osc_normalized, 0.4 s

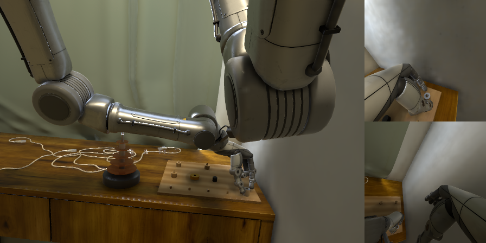R 562 13 370, 0 0 -100, 100 0 0, 104, tips 9 -10 133, 25 112 135, 7 113 135, -11 113 131. L 606 20 35, -1 -38 -93, -99 10 -2, 14, tips 15 -29 134, 16 -72 135, 7 -47 81, -10 -43 71. Camera 26 -244 323, 72 67 -18, 68 -73 7

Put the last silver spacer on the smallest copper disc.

[0.000, 0.000, 0.000, 0.000, 0.000, 0.000, -1.00, 0.000, 0.000, 0.000, 0.000, 0.000, 0.000, 0.000, 0.000, 0.000, 0.000, 0.000, 0.000, 0.001, -0.002, -0.045, 0.000, 0.005, 0.000, 0.74, 0.001, -0.017, 0.003, 0.000, 0.000, 0.000, 0.000, 0.000, 0.000, 0.000, 0.000, 0.000]
